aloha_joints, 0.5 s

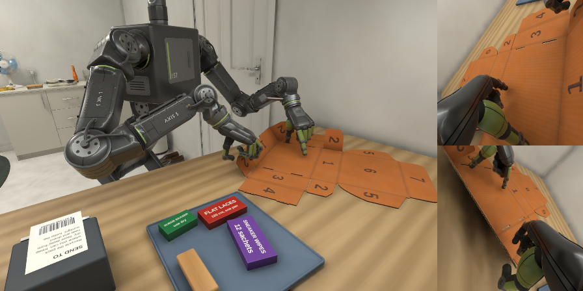R joints 24 45 -43 133 30 -80 36, 384 -138 36, 1 0 -100, 91 42 1, 26, tips 16 19 106, 16 75 108, 6 44 74, -10 40 66, -21 39 60. L joints 32 18 -30 100 39 -81 -15, 505 83 22, 5 5 -100, -64 77 1, 72, tips 15 12 123, 15 -105 124, 6 -44 74, -10 -40 66, -22 -39 60. Torso joints 373. Base. Camera 610 -737 349, -42 83 -38, 90 44 -3
[0.552, 0.321, -0.517, 1.742, 0.684, -1.411, -0.266, 0.75, 0.015, 0.012, 0.123, 0.015, -0.105, 0.124, 0.006, -0.044, 0.074, -0.010, -0.040, 0.066, -0.022, -0.039, 0.060, 0.415, 0.786, -0.743, 2.326, 0.525, -1.388, 0.622, 0.27, 0.016, 0.019, 0.106, 0.016, 0.075, 0.108, 0.006, 0.044, 0.074, -0.010, 0.040, 0.066, -0.021, 0.039, 0.060, 0.373, 0.000, 0.000, 0.000]

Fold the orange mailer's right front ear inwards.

[0.534, 0.321, -0.522, 1.725, 0.677, -1.381, -0.279, 0.75, 0.015, 0.012, 0.123, 0.015, -0.105, 0.124, 0.006, -0.044, 0.075, -0.010, -0.040, 0.066, -0.021, -0.039, 0.059, 0.415, 0.786, -0.743, 2.325, 0.526, -1.388, 0.621, 0.27, 0.016, 0.019, 0.106, 0.016, 0.075, 0.107, 0.006, 0.044, 0.075, -0.010, 0.040, 0.067, -0.021, 0.039, 0.059, 0.373, 0.000, 0.000, 0.000]
